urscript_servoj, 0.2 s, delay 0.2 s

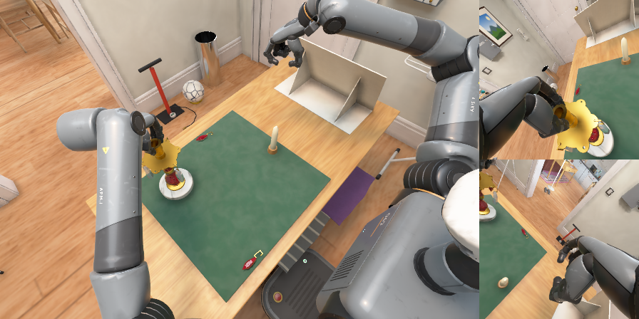R joints 109 89 -78 105 101 -81 32, 574 -273 340, -11 -5 -99, 98 16 -12, 16, tips 17 23 107, 26 69 109, 6 44 74, -13 40 66. L joints 83 60 -50 82 101 -74 -11, 674 151 270, 2 -3 -100, -60 80 -4, 22, tips 16 -23 124, 25 -63 126, 6 -61 125, -14 -43 56. Torso joints 584. Camera 240 243 762, 39 -37 -84, -72 -70 -3
servoj([1.8940, 1.5481, -1.3578, 1.8389, 1.7646, -1.4063, 0.5628]) # right
rq_move(212) # right
set_thumb([0.017, 0.023, 0.107]) # right
set_index([0.026, 0.069, 0.109]) # right
set_middle([0.006, 0.044, 0.074]) # right
set_ring([-0.013, 0.040, 0.066]) # right
servoj([1.4402, 1.0415, -0.8756, 1.4324, 1.7672, -1.2929, -0.1998]) # left
rq_move(196) # left
set_thumb([0.016, -0.023, 0.124]) # left
set_index([0.025, -0.063, 0.126]) # left
set_middle([0.006, -0.061, 0.125]) # left
set_ring([-0.014, -0.043, 0.056]) # left
set_torso([0.584])

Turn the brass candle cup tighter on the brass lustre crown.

servoj([1.8953, 1.5583, -1.3556, 1.8497, 1.7668, -1.4066, 0.5647]) # right
set_thumb([0.017, 0.024, 0.107]) # right
set_index([0.026, 0.069, 0.108]) # right
set_middle([0.006, 0.044, 0.075]) # right
set_ring([-0.013, 0.041, 0.066]) # right
servoj([1.4397, 1.0477, -0.8675, 1.4363, 1.7724, -1.2980, -0.2149]) # left
rq_move(235) # left
set_thumb([0.020, -0.055, 0.113]) # left
set_index([0.023, -0.044, 0.119]) # left
set_middle([0.006, -0.047, 0.118]) # left
set_ring([-0.013, -0.042, 0.056]) # left
